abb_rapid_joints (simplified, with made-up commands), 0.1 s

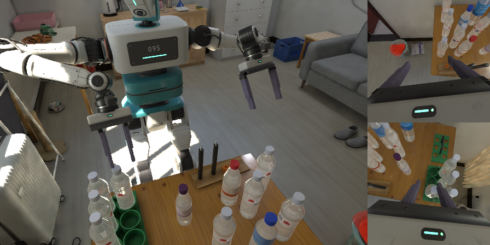R joints 119 53 -121 127 -112 64 77, 492 -211 951, 53 3 -85, 5 -100 0, 56. L joints 27 75 -6 137 -114 95 54, 432 362 1009, 57 10 -82, 17 -98 0, 128. Torso joints 333. Base. Camera 1029 -178 1496, -74 25 -62, 33 94 -2
T_ROB_R: MoveAbsJ [119.4,53.5,-120.7,127.4,-112.4,64.0,76.9], v10, fine, tool0;
T_ROB_R: g_MoveTo 55.8;
T_ROB_L: MoveAbsJ [26.7,75.3,-5.7,136.9,-114.2,95.4,54.3], v10, fine, tool0;
T_ROB_L: g_MoveTo 128.0;
Set_torso [332.7];
Set_base [0.0,0.0,0.0];

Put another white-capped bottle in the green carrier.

T_ROB_R: MoveAbsJ [115.7,45.6,-118.2,120.3,-113.5,61.0,76.8], v400, fine, tool0;
